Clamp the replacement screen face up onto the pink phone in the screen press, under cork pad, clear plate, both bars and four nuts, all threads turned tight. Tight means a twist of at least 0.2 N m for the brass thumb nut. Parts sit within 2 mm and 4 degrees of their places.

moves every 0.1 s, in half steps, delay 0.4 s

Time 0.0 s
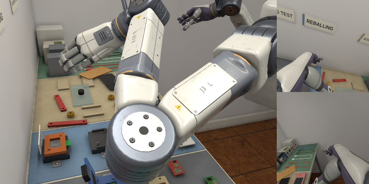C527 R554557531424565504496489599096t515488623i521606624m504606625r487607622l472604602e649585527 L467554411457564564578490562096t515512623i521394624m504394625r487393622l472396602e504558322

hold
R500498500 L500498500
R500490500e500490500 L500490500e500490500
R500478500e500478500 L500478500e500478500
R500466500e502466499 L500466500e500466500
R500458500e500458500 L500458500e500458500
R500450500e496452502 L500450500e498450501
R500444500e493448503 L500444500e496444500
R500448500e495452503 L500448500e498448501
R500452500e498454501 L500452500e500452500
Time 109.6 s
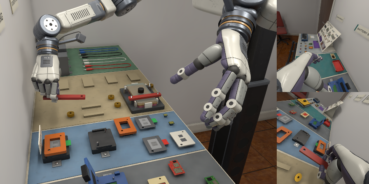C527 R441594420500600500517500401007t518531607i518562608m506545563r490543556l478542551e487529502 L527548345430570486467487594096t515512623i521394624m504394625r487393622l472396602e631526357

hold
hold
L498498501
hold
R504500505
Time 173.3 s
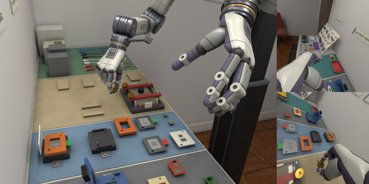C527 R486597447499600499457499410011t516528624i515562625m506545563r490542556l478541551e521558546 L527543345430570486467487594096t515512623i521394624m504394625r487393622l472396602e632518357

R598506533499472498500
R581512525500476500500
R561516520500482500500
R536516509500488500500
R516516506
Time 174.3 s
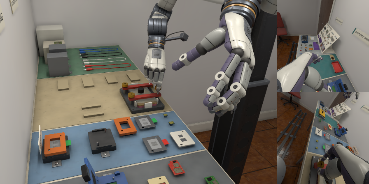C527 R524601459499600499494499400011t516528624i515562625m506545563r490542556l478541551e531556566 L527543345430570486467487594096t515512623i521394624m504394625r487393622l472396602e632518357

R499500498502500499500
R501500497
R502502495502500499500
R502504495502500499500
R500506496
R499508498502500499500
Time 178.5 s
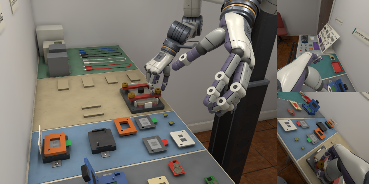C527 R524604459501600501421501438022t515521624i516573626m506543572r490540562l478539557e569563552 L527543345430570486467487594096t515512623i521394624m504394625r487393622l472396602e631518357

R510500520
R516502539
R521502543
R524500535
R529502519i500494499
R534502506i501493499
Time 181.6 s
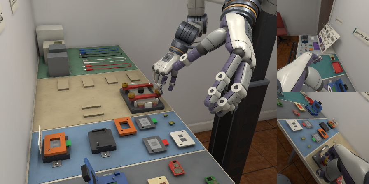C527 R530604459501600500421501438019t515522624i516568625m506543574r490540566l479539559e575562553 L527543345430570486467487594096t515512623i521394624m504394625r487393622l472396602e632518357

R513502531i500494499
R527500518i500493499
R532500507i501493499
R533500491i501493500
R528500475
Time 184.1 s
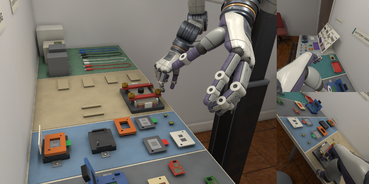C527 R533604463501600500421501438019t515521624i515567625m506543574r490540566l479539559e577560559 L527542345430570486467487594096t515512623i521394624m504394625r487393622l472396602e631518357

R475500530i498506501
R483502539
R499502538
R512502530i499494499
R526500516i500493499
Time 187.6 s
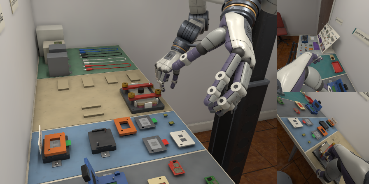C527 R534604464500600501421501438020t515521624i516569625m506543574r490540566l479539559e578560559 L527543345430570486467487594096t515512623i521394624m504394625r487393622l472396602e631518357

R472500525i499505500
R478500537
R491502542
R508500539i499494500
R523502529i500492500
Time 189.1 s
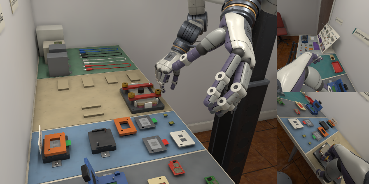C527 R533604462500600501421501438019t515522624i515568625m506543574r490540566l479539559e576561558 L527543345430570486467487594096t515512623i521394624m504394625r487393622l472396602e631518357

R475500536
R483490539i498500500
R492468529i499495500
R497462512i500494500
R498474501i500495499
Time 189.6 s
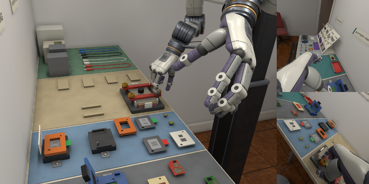C527 R528604460500600500422500438024t515522624i516577626m506543574r490540566l479539559e572562554 L527543344430570486467487594096t515512623i521394624m504394625r487393622l472396602e632518357

R499492498i500497499
hold
hold
hold
hold
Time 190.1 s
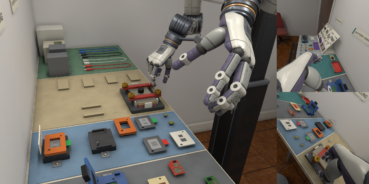C527 R526598465501600500421501438022t515521624i515573625m506543574r490540566l479539559e570562558 L527543345430570486467487594096t515512623i521394624m504394625r487393622l472396602e631518357

R499500507500492500500
R496500515500480500500
R492500533500460500500
R488500548499444498500
R486500562500428500500
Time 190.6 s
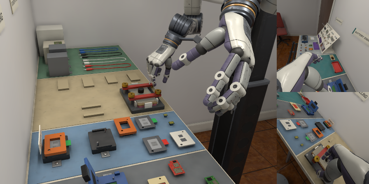C527 R526598465501600500421501438021t515521624i515572625m506543574r490540566l479539559e570562558 L527543345430570486467487594096t515512623i521394624m504394625r487393622l472396602e631518357

R485500570500418500500
R486500573499412498500
R486500573499414498500
R487504569499420498500
R486510562499428498500
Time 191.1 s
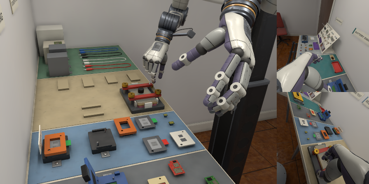C527 R523598475500600501454501411021t515521624i515572625m506543574r490540566l479539559e554555574 L527543345430570486467487594096t515512623i521394624m504394625r487393622l472396602e632518357

R488520548499446498500
R492530533499462498500
R499538516499480498500
R501542506
R503532501
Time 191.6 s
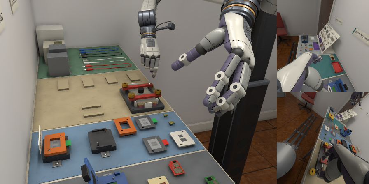C527 R520599491500600501518501402021t515521624i515572625m506543574r490540566l479539559e524532592 L527543345430570486467487594096t515512623i521394624m504394625r487393622l472396602e631518357

R500522500
hold
R500504500
hold
hold
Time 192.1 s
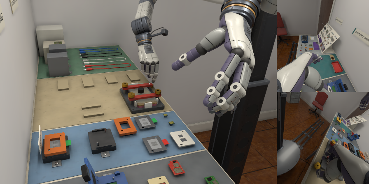C527 R520608494500600500530500405021t515521624i515572625m506543574r490540566l479539559e520530592 L527543345430570486467487594096t515512623i521394624m504394625r487393622l472396602e631518357

R500506500
R500514500
R500524500
R500530500
R500526500
R500520500
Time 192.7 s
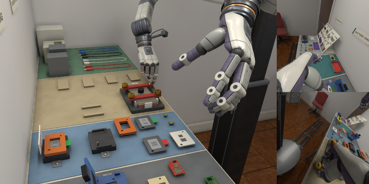C527 R519609494500600500530500405021t515521624i515572625m506543574r490540566l479539559e521530591 L527543345430570486467487594096t515512623i521394624m504394625r487393622l472396602e632518357

hold
hold
R500500500
hold
hold
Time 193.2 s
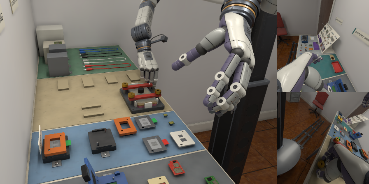C527 R519615494500600500530500405021t515521624i515572625m506543574r490540566l479539559e521533590 L527543345430570486467487594096t515512623i521394624m504394625r487393622l472396602e632518357

Rt499504500i500496500
hold
Rt500504500
Rt500504500i500496500
Rt500504500i500496500
Rt500504500i500496500
Rt500504500i500496500
Rt500501500i500499500
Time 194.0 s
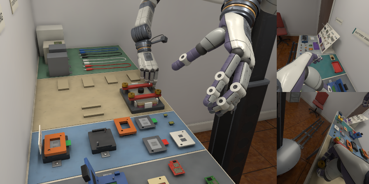C527 R519615494500600500530500405016t515525624i515569625m506543574r490540566l479539559e521533589 L527543345430570486467487594096t515512623i521394624m504394625r487393622l472396602e632518357

Rt500505499i501495499m500500499r500500499l500500499
Rt501510497i502490497m500500497r500500497l501500497
Rt501512496i502488496
Rm500500497r500500497
Rt501512497i501488497m500500497r500500497l501500497
Rm500500497
Rm500500497r500500497
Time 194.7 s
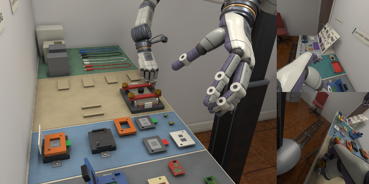C527 R519615494500600500530500405010t515529624i515565625m506543573r490540564l479539558e521533589 L527543345430570486467487594096t515512623i521394624m504394625r487393622l472396602e632518357

Rm500500497r500501497l500500498
hold
Rm500500497r500501498l500501498
R500494500
R500484500
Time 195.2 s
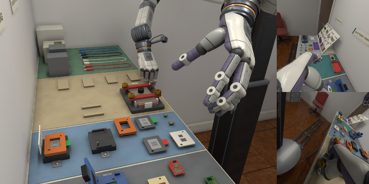C527 R519615494500600500530500405009t515530624i515564625m507544568r490540560l479539554e521533589 L527543345430570486467487594096t515512623i521394624m504394625r487393622l472396602e632518357

R500470500m500501498r499501499l500501499
R500458500
R499446498
R499440498500502500500r500502499l500501499
R498444486500510500500
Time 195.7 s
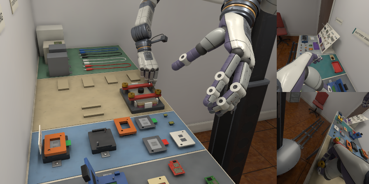C527 R519614494500600500530500405009t515530624i515564625m507544564r490541557l479540552e521532590 L527543345430570486467487594096t515512623i521394624m504394625r487393622l472396602e632518357

R496456473500522500500
R495472453500536500500
R495488443500546500500
R495504444499544498500
R494512456500536500500
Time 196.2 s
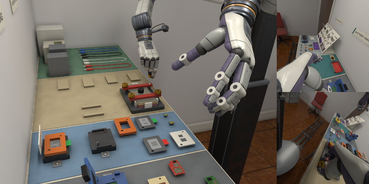C527 R519602494500600500528500404010t515530624i515564625m507545563r490543556l478542551e520528593 L527543345430570486467487594096t515512623i521394624m504394625r487393622l472396602e632518357

R495516476500520500500
R497514490500510500500
R498508501500502500500
R500504500
hold
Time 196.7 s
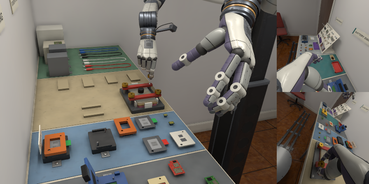C527 R518599482501600500496500400010t515530624i515564625m507545563r490543556l478542551e527539587 L527543345430570486467487594096t515512623i521394624m504394625r487393622l472396602e632518357

hold
hold
hold
R500504500
R500506500499500503500
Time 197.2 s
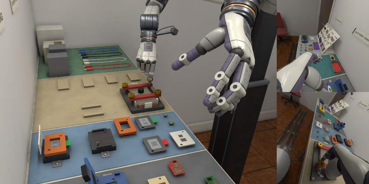C527 R518601481501600500492500400010t515530624i515564625m507545563r490543556l478542551e528541585 L527543345430570486467487594096t515512623i521394624m504394625r487393622l472396602e631518357

R500510500
R500510500
R500512500
R500508500
hold
R500500500
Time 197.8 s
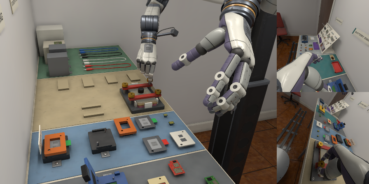C527 R517603481500600500492500400010t515530624i515564625m507545563r490543556l478542551e529542585 L527543345430570486467487594096t515512623i521394624m504394625r487393622l472396602e631518357

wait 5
R500500500500514500500
R500500500500532500500
R500500500500556500500
R500500500500574500500
R500500500500584500500
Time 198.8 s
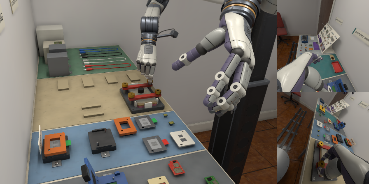C527 R518603480500600500492500400010t515530624i515564625m507545563r490543556l478542551e529542585 L527543345430570486467487594096t515512623i521394624m504394625r487393622l472396602e632518357

R500500500503582501500
R500500500503568501500
R500500500501552502500
R498502501501528502500
R500502500500512500500
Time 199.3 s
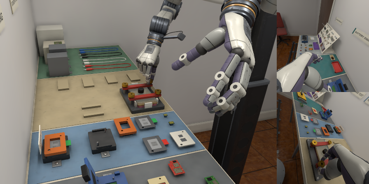C527 R518603480500600499448500414010t515530624i515564625m507545563r490543556l478542551e549550582 L527543345430570486467487594096t515512623i521394624m504394625r487393622l472396602e632518357

hold
hold
hold
Rt501506498i501494498
Rt500501500i500500501
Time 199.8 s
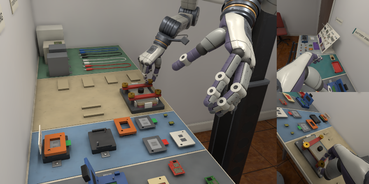C527 R518603480500600500420500439010t515530624i515564625m507545563r490543556l478542551e567555573 L527543345430570486467487594096t515512623i521394624m504394625r487393622l472396602e632518357

Rt500498500i500502500
Rt500496500i500504500
R498500501t500492500i500507499m500500502r500499502l500499501
Rm500499506r500497504l501498505
Ri500503500r500499505l500499504
Rm500500506r500499503l501498504
Rm499500506r500500502l501499504
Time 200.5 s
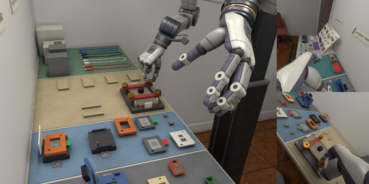C527 R518604480500600500420500439013t515528624i515567626m507545563r490543556l478542551e568555573 L527543345430570486467487594096t515512623i521394624m504394625r487393622l472396602e631518357

Rr500500502l501499504
Rr500500502
Rm500500502r500500502
Rr500500502l500500501
R502500504r500500502
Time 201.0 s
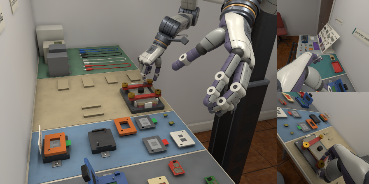C527 R517604480500600500420500439022t515521624i515573625m507544571r490541561l479539556e567555573 L527543345430570486467487594096t515512623i521394624m504394625r487393622l472396602e632518357

R510500520
R516500537r500499501
R519500540r500499501
R522500532
R529502519i501493499
R535502508i501491499
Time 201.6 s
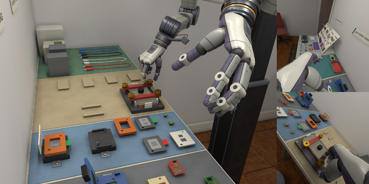C527 R518604482500600500420500440022t515521624i515573626m506543574r490541565l479539559e568555574 L527543345430570486467487594096t515512623i521394624m504394625r487393622l472396602e632518357

R535502490i502490499
R530500474
R516500464
R499500461
R481500465i500502501
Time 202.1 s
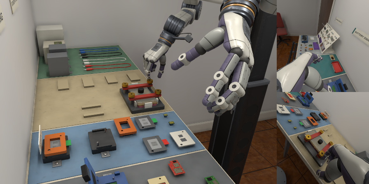C527 R523604489500600500420500440023t515521624i514574625m506543574r490540566l479539559e572549581 L527543345430570486467487594096t515512623i521394624m504394625r487393622l472396602e631518357

R472500474i500504501
R469502495i499504501
R471500514i499504500e471498514
R479500530i498504500
R486500540i498501500
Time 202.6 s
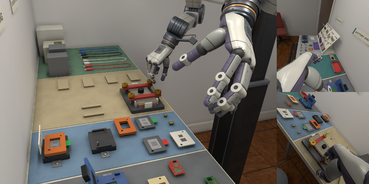C527 R525604481500600500420500439020t515521624i516567625m506543574r490540566l479539559e574553574 L527543345430570486467487594096t515512623i521394624m504394625r487393622l472396602e632518357

R501502539
R515502535i500494499
R529502519i500493499
R535500508i501492499
R535500490i501492500
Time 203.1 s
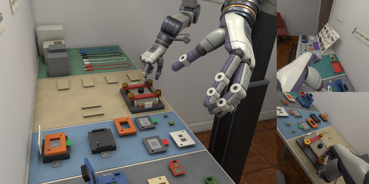C527 R519604484500600500421500439025t515521624i514578626m506543574r490540566l479539559e569553576 L527543345430570486467487594096t515512623i521394624m504394625r487393622l472396602e632518357

R530500474i502493500
R518500463
R503502461
R483500466i500503500
R473502475i499505500
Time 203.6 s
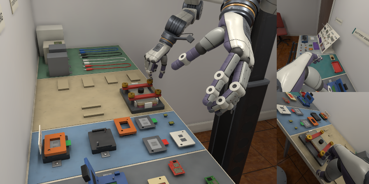C527 R525604488500600500420500440020t515521624i515569625m506543574r490540566l479539559e573549580 L527542345430570486467487594096t515512623i521394624m504394625r487393622l472396602e631518357

R469500495i499505500
R471500514i499506501
R477500531i499506501
R485502538
R501502539i499497500
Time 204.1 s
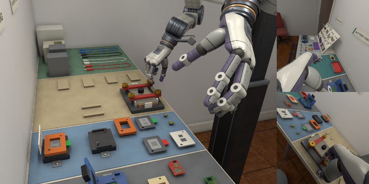C527 R523604480500600500420500439020t515521624i516568625m506543575r490540566l479539559e573554573 L527543345430570486467487594096t515512623i521394624m504394625r487393622l472396602e632518357

R516500532
R528500522i500493499
R535500508i500491499
R538502491i501490499
R534500475i502491499e516506483
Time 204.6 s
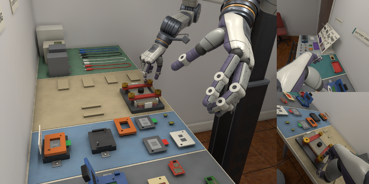C527 R520604486500600500420500439025t515521624i514579626m506543575r490540566l479539559e570552577 L527543345430570486467487594096t515512623i521394624m504394625r487393622l472396602e632518357

R522500463
R501500460i501501500
R483502466i500503501
R473502475i499505501
R470502497i499504501
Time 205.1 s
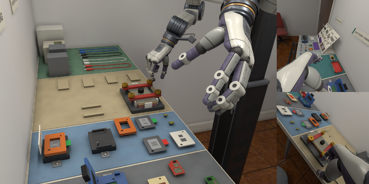C527 R526604486500600500420500440019t515521624i515567624m506543574r490540566l479539559e575550579 L527542345430570486467487594096t515512623i521394624m504394625r487393622l472396602e631518357

R471500514i499505500
R479500530i499504500
R485500538
R499502540i499497500
R517502534i499494500
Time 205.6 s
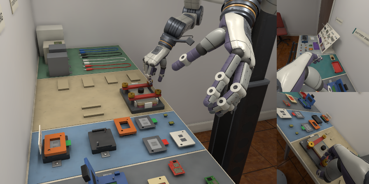C527 R522604480500600500421500439021t515521624i516571625m506543575r490540566l479539559e572555572 L527543345430570486467487594096t515512623i521394624m504394625r487393622l472396602e632518357

R530500521i500493499
R535500508i501492499
R535500490i502491499
R533500475
R522500463i501497500
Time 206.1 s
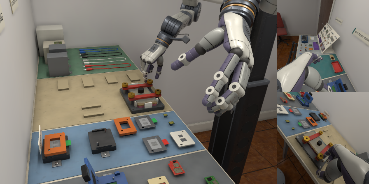C527 R520604487500600500420500440025t515521624i513578626m506543574r490540566l479539559e571551579 L527543345430570486467487594096t515512623i521394624m504394625r487393622l472396602e632518357

R503502461
R483502464i500503501
R471502476i500504501
R467500496i499506501
R472500516i499505501
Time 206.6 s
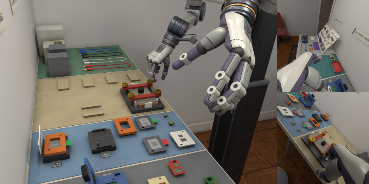C527 R527604484500600500420500440019t515521624i515567624m506543574r490540566l479539559e576551577 L527543345430570486467487594096t515512623i521394624m504394625r487393622l472396602e631518357

R479500530i499504500
R488500539i499501500e484482536
R503502539i499497499
R516502532i499494499
R529500519i500493499
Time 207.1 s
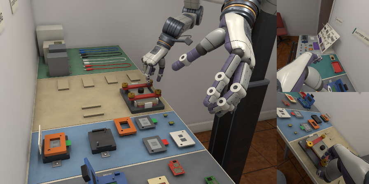C527 R520604481500600500421500439023t515521624i516575626m506543575r490540566l479539559e572555573 L527543345430570486467487594096t515512623i521394624m504394625r487393622l472396602e632518357

R537500507i501492499
R536500492
R533500475i502493500
R519500462
R502502459
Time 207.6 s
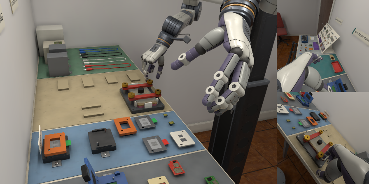C527 R522604488500600500420500440024t515521624i514576625m506543574r490540566l479539559e572550580 L527543345430570486467487594096t515512623i521394624m504394625r487393622l472396602e631518357

R483502466i500503501
R473502475i499505501
R469500495i499505500
R470498512i499505500
R472498511
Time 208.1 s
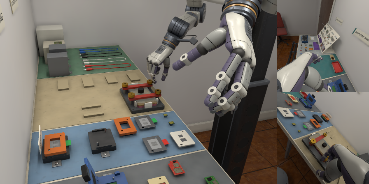C527 R526604482500600500420500440019t515521624i516567625m506543574r490540566l479539559e576552575 L527543345430570486467487594096t515512623i521394624m504394625r487393622l472396602e631518357

R472496502i499501500
R482496495
Ri500499500
hold
R502500499
